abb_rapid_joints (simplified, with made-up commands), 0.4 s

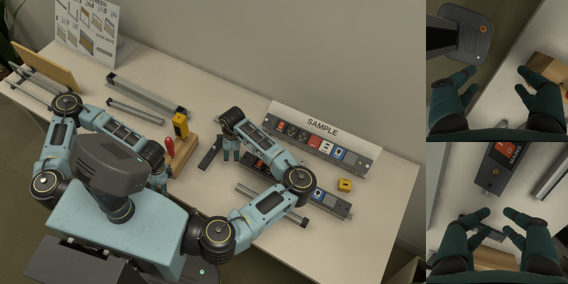R joints 81 42 -87 100 -97 88 42, 478 -159 809, 0 0 -100, -96 -27 0, 20, tips 19 -18 131, 19 18 131, -19 18 131, -19 -18 131. L joints 91 28 -101 132 -97 81 120, 278 41 809, 0 0 -100, 96 27 0, 66, tips 19 41 131, 19 -41 131, -19 -41 131, -19 41 131. Torso joints 591. Base. Camera -153 -324 1902, 51 19 -84, 30 -95 -3
T_ROB_R: MoveAbsJ [81.0,42.4,-87.3,100.0,-97.4,87.7,42.0], v10, fine, tool0;
T_ROB_R: g_MoveTo 20.0;
T_ROB_R: Set_thumb [18.6,-18.4,131.3];
T_ROB_R: Set_index [18.6,17.8,131.3];
T_ROB_R: Set_middle [-18.6,18.0,131.0];
T_ROB_R: Set_ring [-18.6,-18.1,131.2];
T_ROB_L: MoveAbsJ [90.9,28.1,-101.0,132.4,-96.7,81.4,120.4], v10, fine, tool0;
T_ROB_L: g_MoveTo 66.5;
T_ROB_L: Set_thumb [18.6,41.3,131.4];
T_ROB_L: Set_index [18.6,-41.4,131.1];
T_ROB_L: Set_middle [-18.6,-41.5,131.1];
T_ROB_L: Set_ring [-18.6,41.2,131.1];
Set_torso [590.9];
Set_base [0.0,0.0,0.0];

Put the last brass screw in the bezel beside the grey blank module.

T_ROB_R: MoveAbsJ [81.6,30.4,-89.3,104.3,-98.2,88.3,6.4], v300, fine, tool0;
T_ROB_R: g_MoveTo 20.1;
T_ROB_R: Set_thumb [18.6,-18.5,131.3];
T_ROB_R: Set_index [18.6,18.0,131.2];
T_ROB_R: Set_middle [-18.6,18.1,130.9];
T_ROB_R: Set_ring [-18.6,-18.2,131.2];
T_ROB_L: MoveAbsJ [90.9,28.2,-101.0,132.5,-96.7,81.4,120.4], v10, fine, tool0;
T_ROB_L: g_MoveTo 66.4;
T_ROB_L: Set_index [18.6,-41.1,131.1];
T_ROB_L: Set_middle [-18.6,-41.2,131.1];
Set_base [-0.1,-0.1,0.0];
